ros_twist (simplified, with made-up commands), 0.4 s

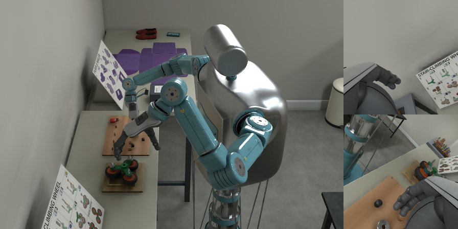R 305 -484 58, 0 0 -100, 17 98 0, 34, tips 15 22 124, 24 71 126, 7 71 125. L 464 328 593, 0 0 -100, -100 0 0, 96, tips 15 12 123, 21 -106 124, 4 -106 125. Base. Camera 668 1327 1437, -24 -78 -58, -96 29 0

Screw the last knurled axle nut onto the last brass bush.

right_twist: {linear: {x: 0.001, y: -0.001, z: -0.084}, angular: {x: 0.00, y: 0.00, z: 0.00}}
right_gripper: {position: 0.034}
right_thumb: {thumb_x: 0.000, thumb_y: 0.000, thumb_z: 0.000}
right_index: {index_x: 0.000, index_y: 0.000, index_z: 0.000}
right_middle: {middle_x: 0.000, middle_y: 0.000, middle_z: 0.000}
left_twist: {linear: {x: 0.000, y: 0.000, z: 0.000}, angular: {x: 0.00, y: 0.00, z: 0.00}}
left_gripper: {position: 0.096}
left_thumb: {thumb_x: 0.000, thumb_y: 0.000, thumb_z: 0.000}
left_index: {index_x: 0.000, index_y: 0.000, index_z: 0.000}
left_middle: {middle_x: 0.000, middle_y: 0.000, middle_z: 0.000}
cmd_vel: {linear: {x: 0.000, y: 0.000}, angular: {z: 0.000}}
